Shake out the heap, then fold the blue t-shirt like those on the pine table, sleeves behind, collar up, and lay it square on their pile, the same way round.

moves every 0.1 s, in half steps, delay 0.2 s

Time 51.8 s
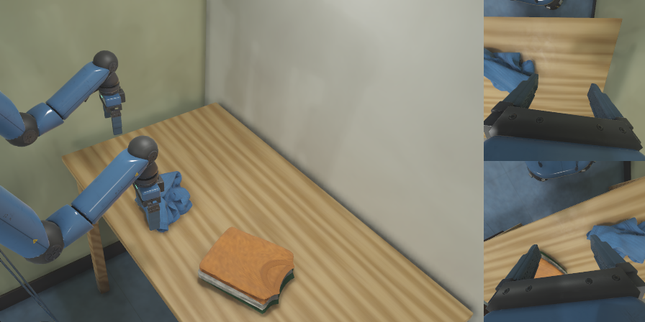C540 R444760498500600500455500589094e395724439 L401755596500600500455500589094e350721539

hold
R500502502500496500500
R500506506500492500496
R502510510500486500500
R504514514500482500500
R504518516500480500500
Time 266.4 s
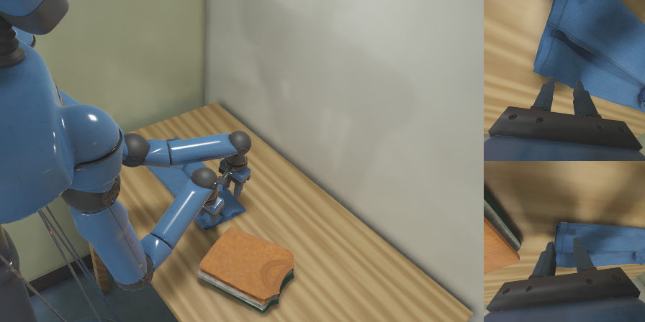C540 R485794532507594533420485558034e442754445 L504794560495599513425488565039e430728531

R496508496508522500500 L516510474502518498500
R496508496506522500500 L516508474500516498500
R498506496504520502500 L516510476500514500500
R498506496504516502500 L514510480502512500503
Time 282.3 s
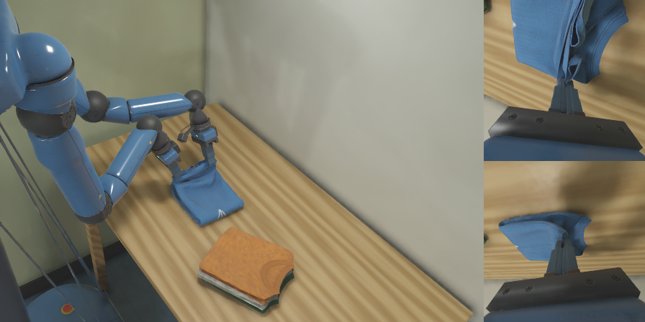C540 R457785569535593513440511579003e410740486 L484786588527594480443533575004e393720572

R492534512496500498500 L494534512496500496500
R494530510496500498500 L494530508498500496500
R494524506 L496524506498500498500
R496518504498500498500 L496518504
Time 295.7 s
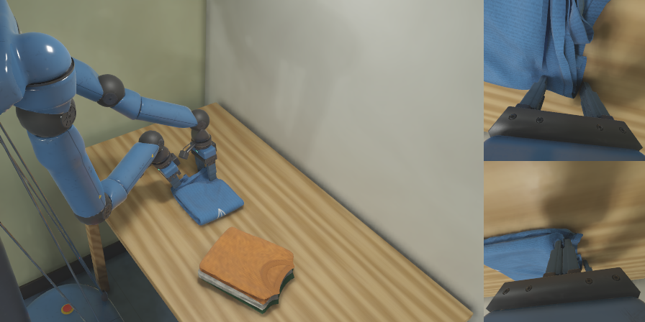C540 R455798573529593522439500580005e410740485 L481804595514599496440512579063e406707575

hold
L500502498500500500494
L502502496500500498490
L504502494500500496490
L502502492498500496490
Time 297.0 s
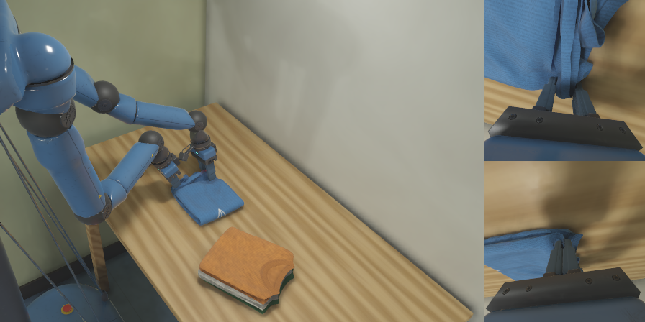C540 R455798573529593522439500580005e410740485 L483804592522597492441520579033e402712573

L502502494492498494493
L504500494490500492490
L504500494488502492500
L504502494488500492492
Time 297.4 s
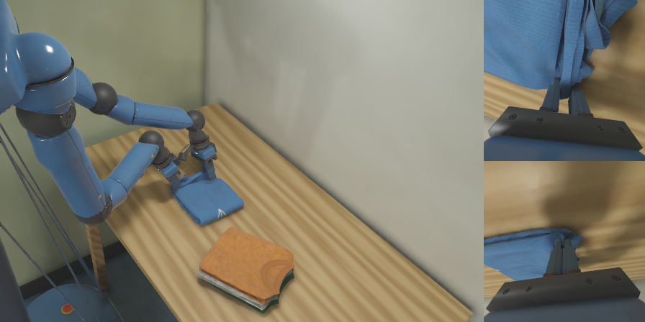C540 R455798573529593522439500580005e410740485 L484804591527595486442528577015e400715574

L504502494492500494492
L502504492498500498495
L502504494500500500495
hold
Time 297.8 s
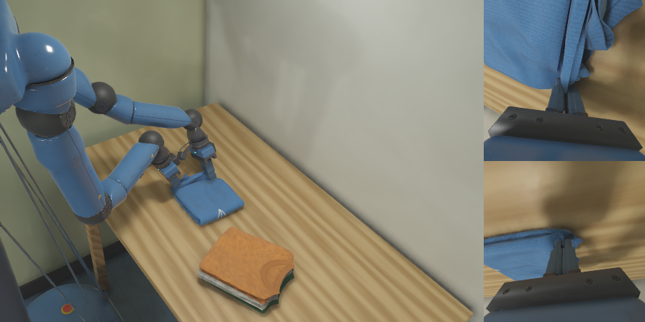C540 R455798573529593522439500580005e410740485 L485804590531593481444534575008e399715575

hold
hold
R498500502500500500505 L498502498498500500500
R496498506500500500513 L498498498496500500500
R496496508 L498496498496500500500
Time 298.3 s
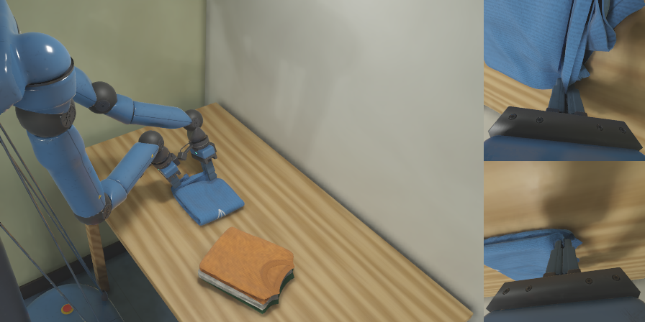C540 R455798573529593522439500580005e410740485 L485804590531593481444535575008e399714575

R496494506500502500510 L500494498496502498500
R498492504 L500492498496502498500
R498490504498500500505 L498494498494500500500
R498488504 L498494498494500500500
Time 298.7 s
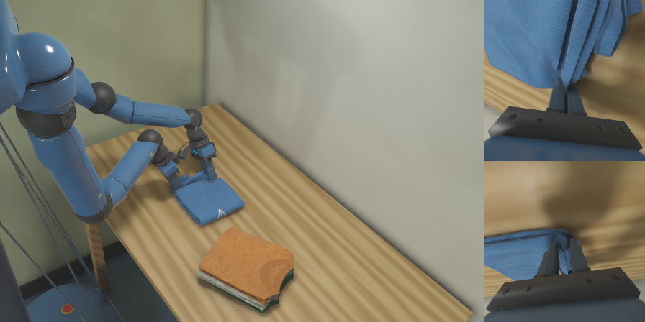C540 R454797574529593522440500580024e410740486 L485803590532592478445537574008e398715576

R500488504498500498506 L500494500496502500500
R500490502496500496500 L500496500
R500494502496500498508 L500496500498500500500
R500496502
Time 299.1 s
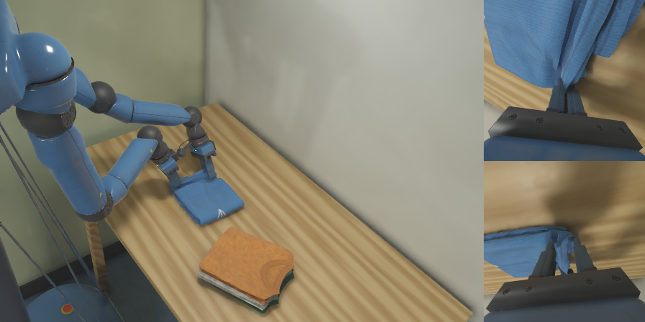C540 R454795575530593520440502580035e410739488 L484802589532591474445540574008e398715577

R502498502500500500507
R502500502500500498500
R502502502498500498508
hold
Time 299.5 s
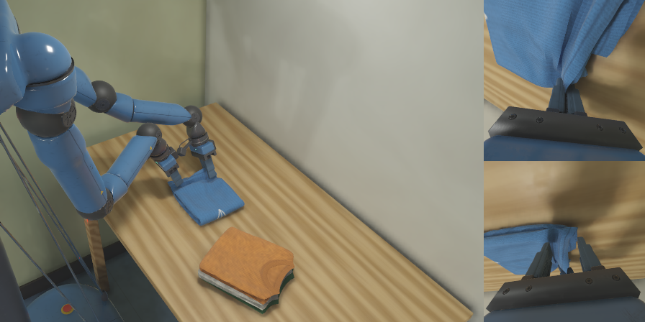C540 R454794575531593519440503580050e411739489 L484801589532591474445540573008e398715577

R502500502500500500508
R500502502
R500502502
R500506500498500498500
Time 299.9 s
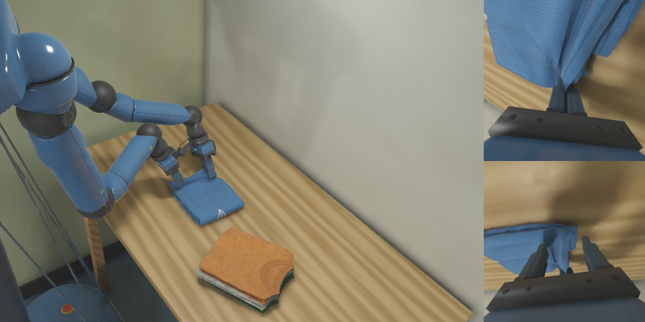C540 R455794576531593518440505580066e411739489 L484801589532591474445540573008e398714577

R500512500
R500520500496500498500
R500526498494500498500 L500498500
R500530498494500498500
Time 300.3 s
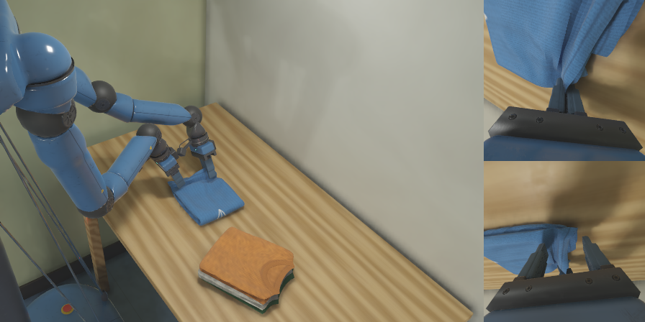C540 R455796576533593518440506580066e411739490 L485802589533591474446541574008e398715577

R500526500496500498500
R500522500
R500516500498500498500
R498508500
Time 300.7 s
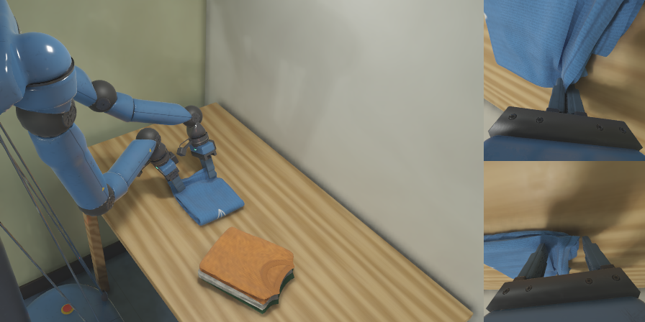C540 R455802576534593514440510580066e411738492 L485801589532591474445540573008e399714577

R498504500
hold
hold
hold
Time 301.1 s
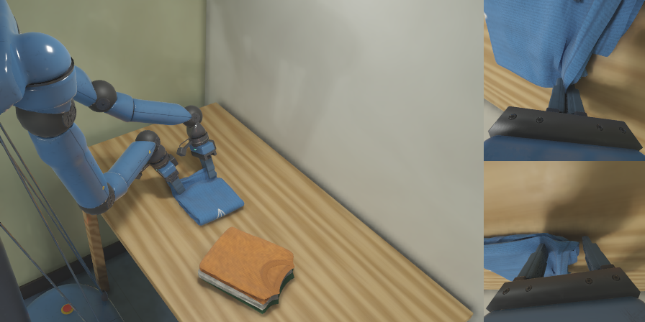C540 R455804576535593514440511579066e411738492 L485801589532591474445540573008e399714577

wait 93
R502502496498500500493
R504502494498500500487
R504504492498500498500
R506504492498500498480
R506504492496500498500
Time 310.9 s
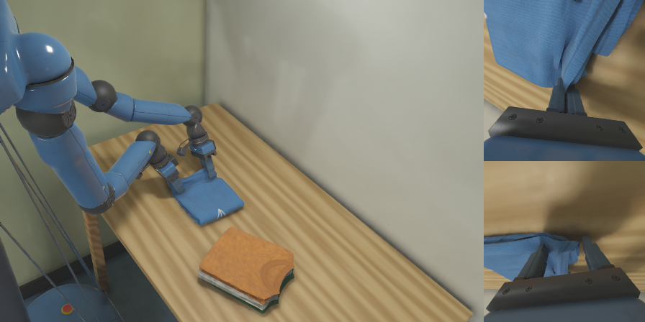C540 R455803576535593513440512579066e411738492 L484801589532591474445540573008e399714577

R504502492496500498493
R504502492496500498500
R504502494496500498493
R504502494496500496500
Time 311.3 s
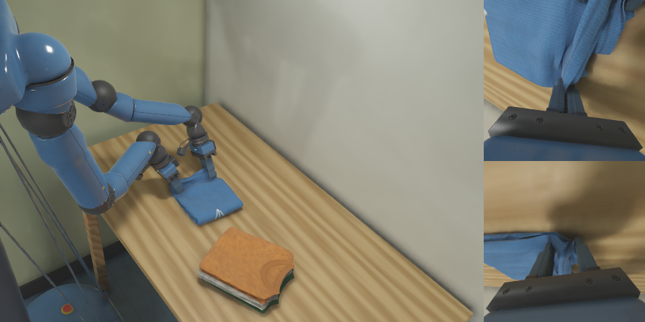C540 R456804574537592511440515579040e411738492 L485801589532591474445540573008e399714577

R504502494494500496493
R504502492494500496500
R504502492494500496493
R506502492492500494500
